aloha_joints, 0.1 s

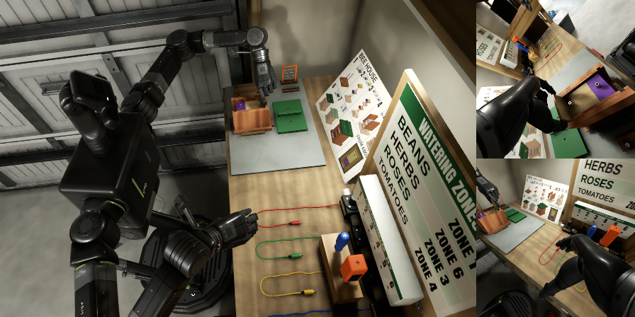R joints 92 71 -62 124 -73 67 -136, 367 -164 257, -19 46 -87, 92 39 0, 96, tips 15 -12 123, 21 106 124, 4 106 125, -13 107 122, -28 104 102. L joints 111 75 -100 84 128 -81 -76, 445 405 164, 12 1 -99, -14 99 -1, 41, tips 15 -8 124, 15 -85 125, 6 -45 63, -10 -43 56, -22 -42 51. Torso joints 287. Base. Camera 486 -492 1015, -12 57 -81, 99 7 -9
[1.935, 1.308, -1.746, 1.465, 2.232, -1.416, -1.326, 0.43, 0.015, -0.008, 0.124, 0.015, -0.085, 0.125, 0.006, -0.045, 0.063, -0.010, -0.043, 0.056, -0.022, -0.042, 0.051, 1.610, 1.243, -1.074, 2.171, -1.279, 1.162, -2.378, 1.00, 0.015, -0.012, 0.123, 0.021, 0.106, 0.124, 0.004, 0.106, 0.125, -0.013, 0.107, 0.122, -0.028, 0.104, 0.102, 0.287, 0.000, 0.000, 0.000]

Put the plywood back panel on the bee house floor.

[1.901, 1.318, -1.750, 1.478, 2.229, -1.381, -1.346, 0.27, 0.015, -0.024, 0.123, 0.016, -0.069, 0.124, 0.006, -0.045, 0.063, -0.010, -0.043, 0.055, -0.021, -0.041, 0.051, 1.610, 1.244, -1.074, 2.171, -1.279, 1.162, -2.378, 1.00, 0.015, -0.012, 0.123, 0.021, 0.106, 0.124, 0.004, 0.106, 0.125, -0.013, 0.107, 0.122, -0.028, 0.104, 0.102, 0.287, 0.000, 0.000, 0.000]
